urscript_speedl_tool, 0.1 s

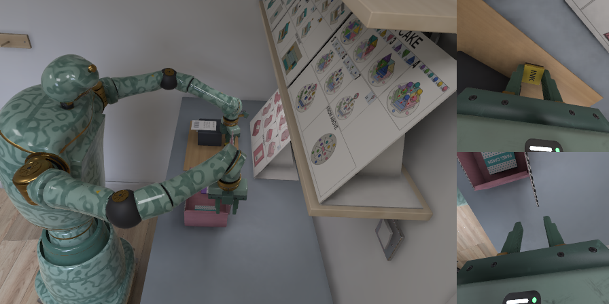R 40 801 716, 1 100 6, 100 -1 -1, 40. L 63 971 1271, 3 100 1, 40 0 -91, 33. Base. Camera 993, 4 62 78, 100 -6 0

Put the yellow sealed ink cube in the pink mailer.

speedl(in_tool([0.000, 0.000, 0.000, 0.00, 0.00, 0.00]), a=5) # right
rq_move(163) # right
speedl(in_tool([0.000, 0.000, -0.126, 0.00, 0.00, 0.00]), a=5) # left
rq_move(190) # left
set_base([0.000, 0.000, 0.00])
